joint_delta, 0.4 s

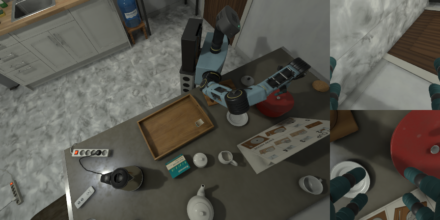R joints 146 43 -120 101 133 -93 38, 413 -175 976, -3 6 -100, 98 21 -2, 45, tips 19 -30 132, 19 30 131, -19 30 131, -19 -30 131. L joints 34 74 -124 101 12 -74 16, 80 567 465, -8 77 -63, -24 60 76, 112, tips 19 66 131, 19 -66 131, -19 -66 131, -19 66 131. Torso joints 495. Base. Camera 70 -780 1781, -24 36 -90, 94 32 -13

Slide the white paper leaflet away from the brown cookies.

R470683509489575503671501t500500500i500500500m500500500r500500500 L500500500501500499500500 B500500500
